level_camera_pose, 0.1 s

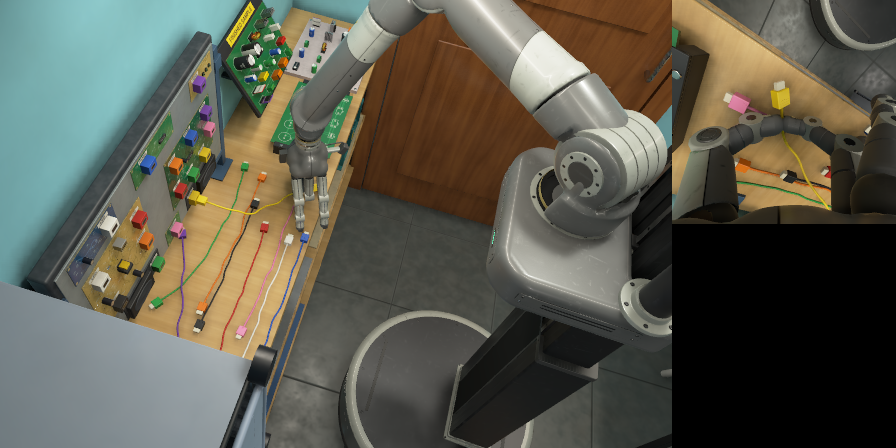R 46 1130 858, 1 100 -4, 23 -4 -97, 0, tips 0 -13 159, 30 110 168, 0 6 161, -30 110 168. Base. Camera 1946, 10 83 56, 99 -11 0
R512782464501600496523496403000t500500500i500500500m500500500r500500500 B500500500

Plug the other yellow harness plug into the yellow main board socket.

R512783463t500506497i500492505m500492495r500492505
